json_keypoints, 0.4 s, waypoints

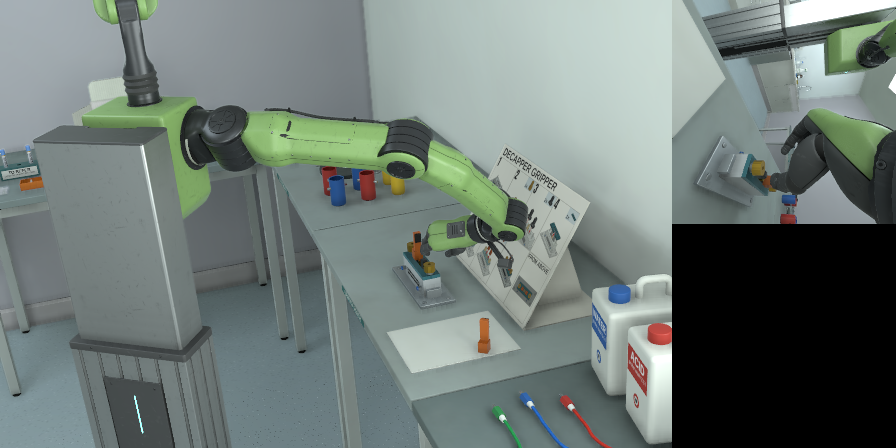R 304 -497 128, 64 41 -65, -40 90 18, 19, tips 15 23 124, 16 70 125, 6 44 74, -10 40 66. Base. Camera -1420 -999 979, 85 36 -39, 35 -93 -10
{"arm": {"points": [227.4, -546.1, 206.4, 312.0, -514.4, 125.1, 296.7, -479.6, 131.9], "thumb": [15.2, 23.4, 124.4], "index": [15.6, 70.3, 125.3], "middle": [6.1, 43.7, 74.1], "ring": [-9.9, 40.0, 66.0]}, "base": [0.0, 0.0, 0.000]}

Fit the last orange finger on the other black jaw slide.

{"arm": {"points": [93.1, -616.0, 183.2, 180.9, -614.2, 99.2, 177.2, -576.2, 105.0], "thumb": [15.5, 23.3, 124.3], "index": [15.5, 70.5, 125.3], "middle": [6.1, 43.9, 73.3], "ring": [-9.9, 40.0, 65.5]}}
